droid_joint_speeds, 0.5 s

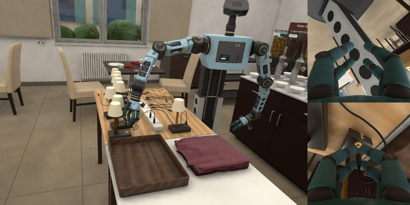R joints 57 81 -97 60 98 -36 -60, 384 -690 887, 22 -23 -95, 76 65 2, 4, tips 18 -10 131, 19 10 131, -19 11 131, -19 -11 131. L joints -6 33 -97 33 7 51 -146, -26 223 633, -10 -77 -63, 66 -53 53, 17, tips 19 17 131, 19 -17 131, -19 -16 131, -19 17 131. Torso joints 827. Base. Camera 1550 -752 1465, -92 16 -36, 14 99 7

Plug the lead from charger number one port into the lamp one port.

[-0.07, -0.07, 0.00, -0.09, 0.08, 0.06, -0.05, 0.96, 0.000, 0.000, 0.000, 0.000, 0.000, 0.000, 0.000, 0.000, 0.000, 0.000, 0.002, -0.002, 0.00, 0.00, 0.00, 0.00, 0.00, 0.00, 0.00, 0.84, 0.000, 0.000, 0.000, 0.000, 0.000, 0.000, 0.000, 0.000, 0.000, 0.000, 0.000, 0.000, 0.000, 0.000, 0.000, 0.000]
